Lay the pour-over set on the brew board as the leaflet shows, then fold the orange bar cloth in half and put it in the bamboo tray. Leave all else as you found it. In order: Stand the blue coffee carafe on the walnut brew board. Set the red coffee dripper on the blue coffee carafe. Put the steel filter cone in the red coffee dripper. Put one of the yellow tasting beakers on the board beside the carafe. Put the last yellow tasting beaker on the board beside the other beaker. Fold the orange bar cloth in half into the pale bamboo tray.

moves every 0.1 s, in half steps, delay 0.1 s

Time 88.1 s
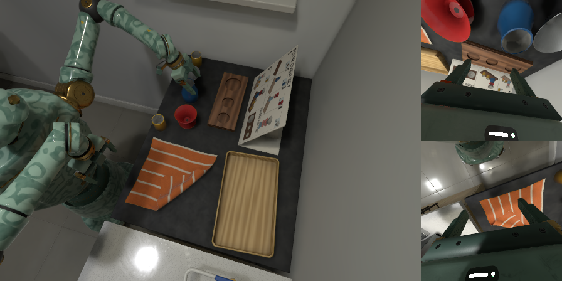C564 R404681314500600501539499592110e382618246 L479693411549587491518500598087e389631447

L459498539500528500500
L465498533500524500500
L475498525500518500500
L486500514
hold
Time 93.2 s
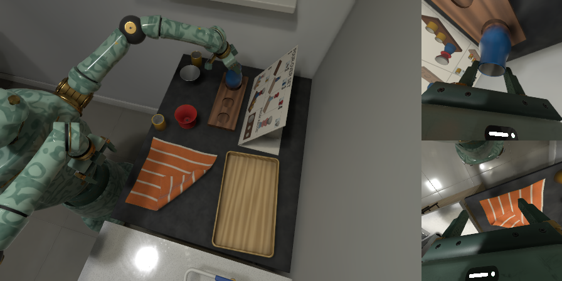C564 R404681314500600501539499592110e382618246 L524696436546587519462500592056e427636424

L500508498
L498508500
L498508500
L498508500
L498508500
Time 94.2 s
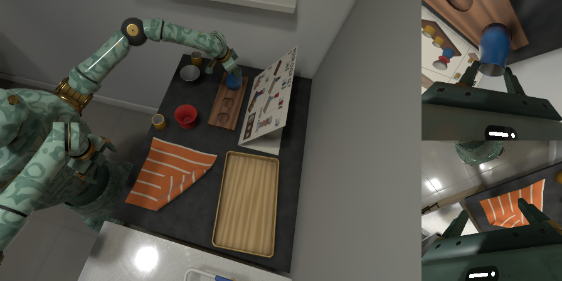C564 R404681314500600501539499592110e382618246 L525700436547586519462500592056e428638424

hold
hold
hold
hold
hold
L498500500500500500523
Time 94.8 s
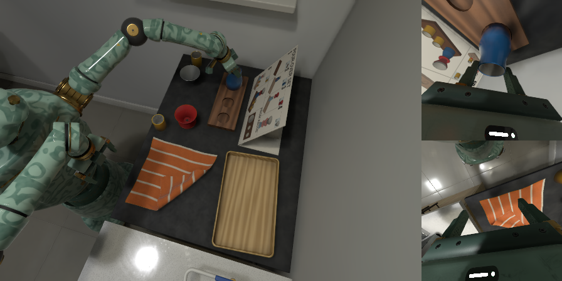C564 R404681314500600501539499592110e382618246 L525700436547586519462500592056e428638424

hold
hold
hold
hold
L496478498
L494452496
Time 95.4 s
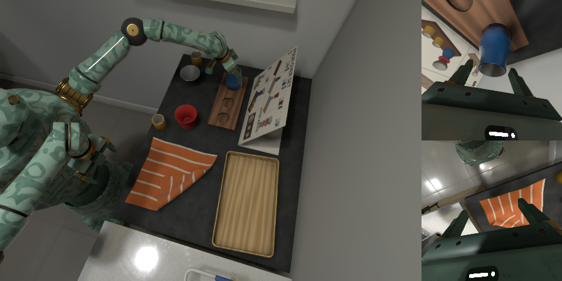C564 R404681314500600501539499592110e382618246 L525700436546587519462500592079e428638424

L473456473
L442482446500500502531
L424502432
L420510429
L418512429
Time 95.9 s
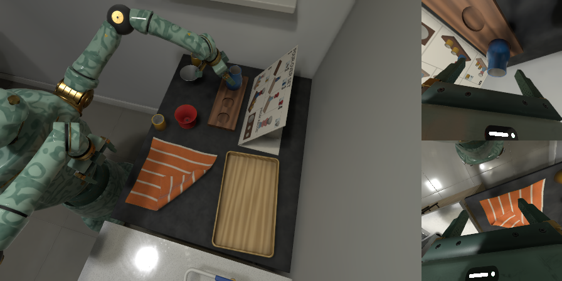C564 R404681314500600501539499592110e382618246 L512694424546586519462500592110e420627426

L418512429
L418512429e468464495
L418512429e474484507
L418512429e478492509
L420512429e486494508
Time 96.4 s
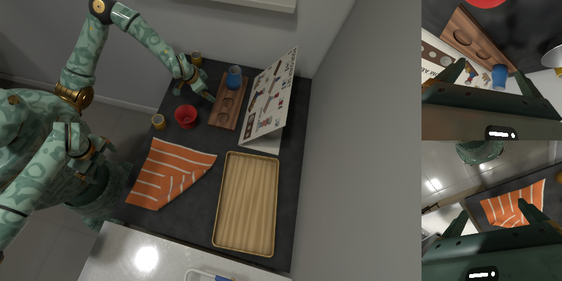C564 R404681314500600501539499592110e382618246 L491698405546586519461500592110e410617425

L420512429e494500506
L422512432e500500502
L432510442e504504500
L447508454e506500494
L469506473
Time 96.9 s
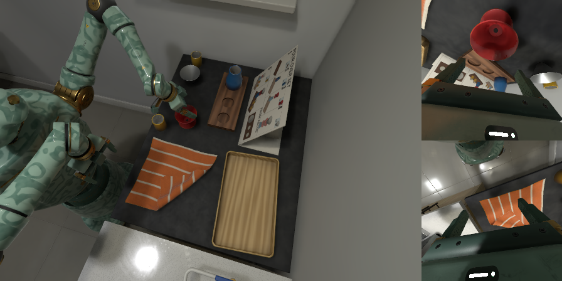C564 R404681314500600501539499592110e382618246 L472701387546586519461500592110e409616426

L488502490
hold
hold
hold
L498524500
L498548500
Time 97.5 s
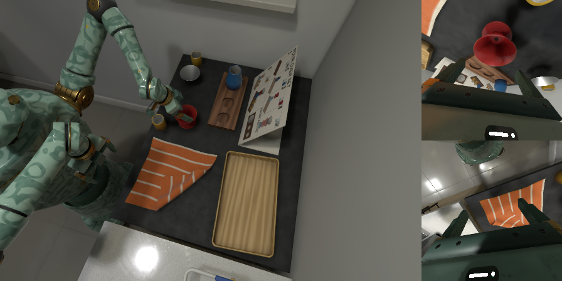C564 R404681314500600501539499592110e382618246 L469701385546587519462500592110e409615425

L498554502
L498546502
L498528500
L498512500
hold
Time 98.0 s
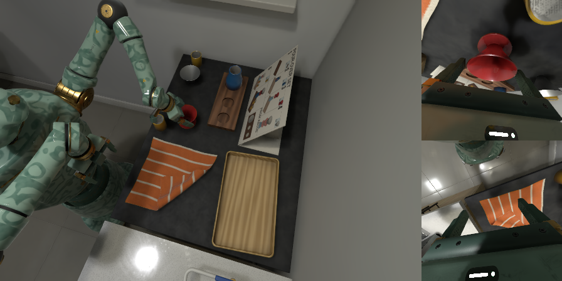C564 R404681314500600501539499592110e382618246 L469713385546587519462500592110e416621424

hold
L500498500500500500483
hold
hold
L498500500
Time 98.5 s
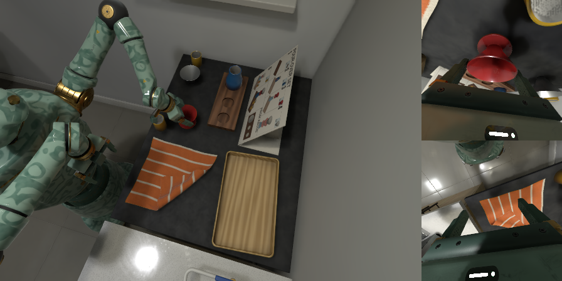C564 R404681314500600501539499592110e382618246 L469714385546587519462500592098e417621424

hold
L498500500500500500494
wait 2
L502472502
L510446508e468482513
L533438529
L556446550500500500500
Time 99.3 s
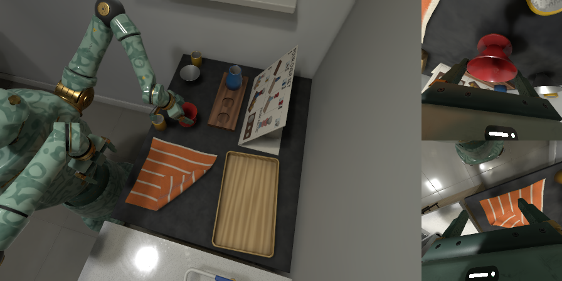C564 R404681314500600501539499592110e382618246 L470708386546587519462500592098e413619425

L570450560
L572454562
L570454562
L570454564e503524518
L570456564
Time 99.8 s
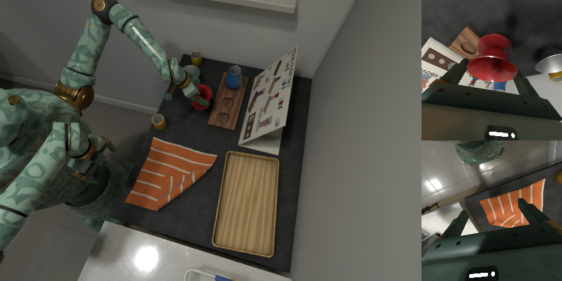C564 R404681314500600501539499592110e382618246 L487695402545587519462500592098e408622432

L570458564
L570456562
L570454562
L570456562
L570456564
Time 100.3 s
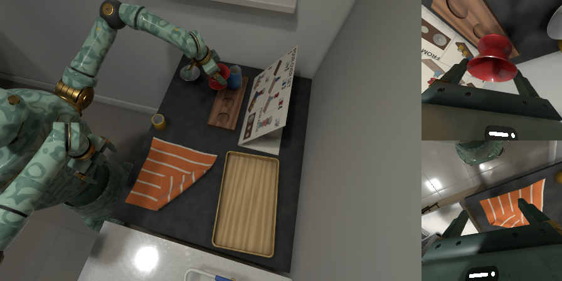C564 R404681314500600501539499592110e382618246 L506683419545587519462500592098e414627432

L570462564
L568472560
L551498544
L527522523
L510520508
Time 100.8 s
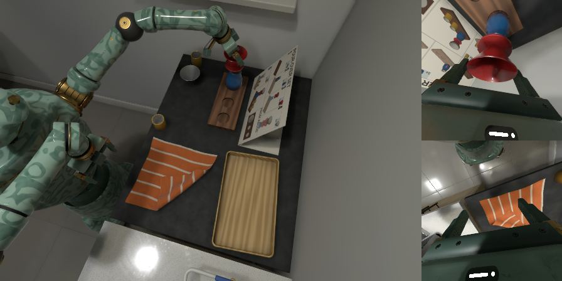C564 R404681314500600501539499592110e382618246 L524677435545587518462500592098e427633423

hold
hold
hold
hold
hold
L498502498
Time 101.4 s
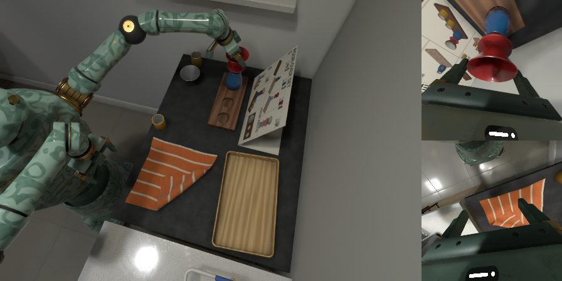C564 R404681314500600501539499592110e382618246 L525679436545587519462500592098e428635423

L496506496
L496508498
L498508498
L498508500
L498510500
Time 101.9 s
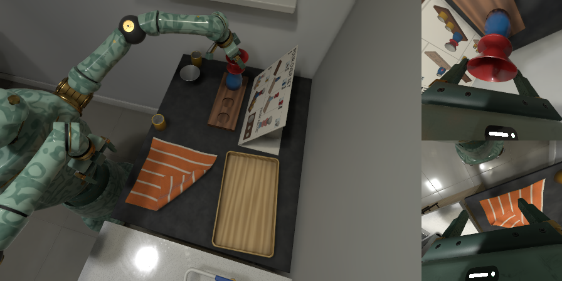C564 R404681314500600501539499592110e382618246 L525682436545587519462500592098e427635423

L498510500
L498508500
L498508500
L498508500
L498510500
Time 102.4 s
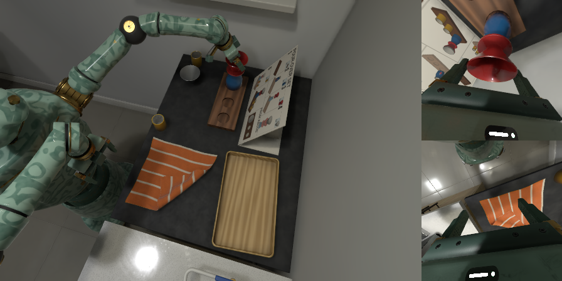C564 R404681314500600501539499592110e382618246 L525685436545587519462500592098e427636424

L498508500
L498498500
hold
hold
hold
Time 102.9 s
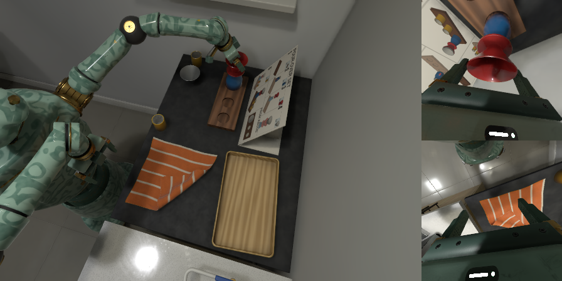C564 R404681314500600501539499592110e382618246 L525686436546587519462500592098e427636424

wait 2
L498498500500500500512
hold
L498496502
L498474502
L498448500
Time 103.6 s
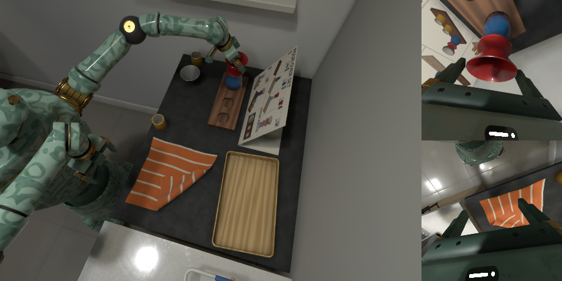C564 R404681314500600501539499592110e382618246 L525686436546587519462500592110e427636424

L484432499
L466432503500500498500
L442468512
L421514518
L411542515
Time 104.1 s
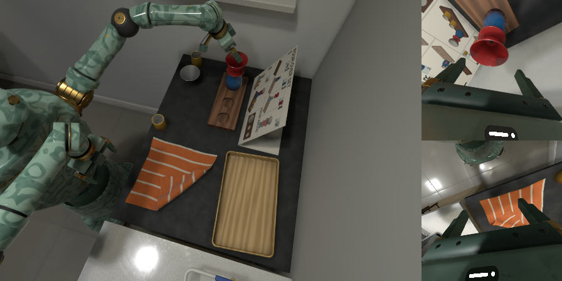C564 R404681314500600501539499592110e382618246 L518672437546586519462500592110e420631429

L410550513
L412552511e424534562
L412552509e423512544
L410552511500500502500e421492530
L410554513
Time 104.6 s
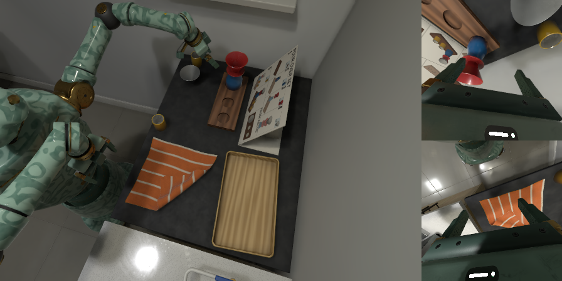C564 R404681314500600501539499592110e382618246 L494685441547586519462500592110e398638447

L411556517
L415558515
L436554512
L462546507
L484530503
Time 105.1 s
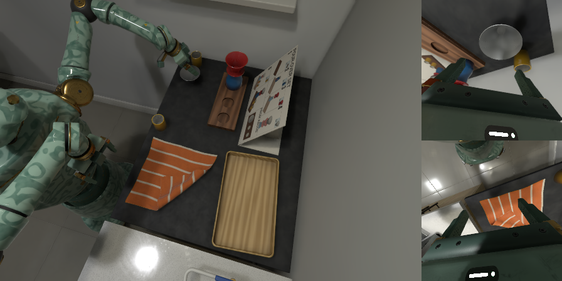C564 R404681314500600501539499592110e382618246 L472700444547586519462500592110e379633450

hold
L498500500
hold
hold
L498520502
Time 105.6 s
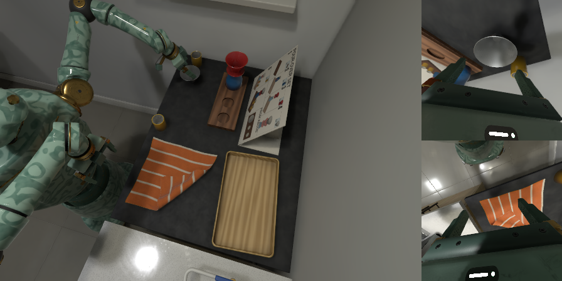C564 R404681314500600501539499592110e382618246 L470704445546587519462500592110e379633450

L496540504
L496544502e508520506
L498538500
L500522500
L498508502
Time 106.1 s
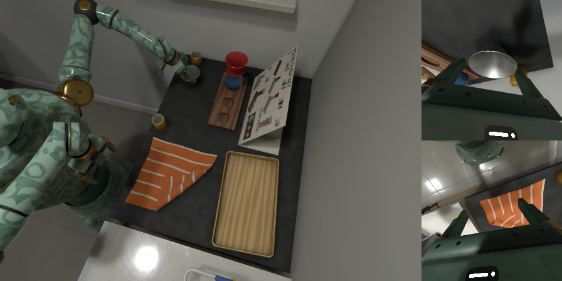C564 R404681314500600501539499592110e382618246 L470714445546587519462500592110e380637451

L498502500
hold
hold
L500498500500500500484
hold
hold
